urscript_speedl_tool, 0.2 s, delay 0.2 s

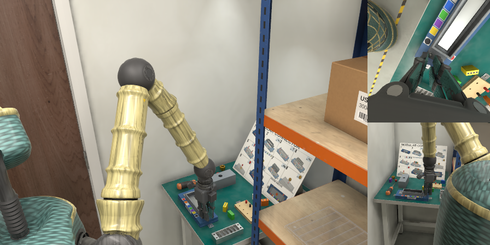R 44 954 1102, 1 100 1, 75 -1 66, 14. Camera 1009, -2 43 90, 100 6 0

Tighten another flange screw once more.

speedl(in_tool([0.002, 0.002, 0.018, 0.00, 0.00, -0.28]), a=5)
rq_move(222)
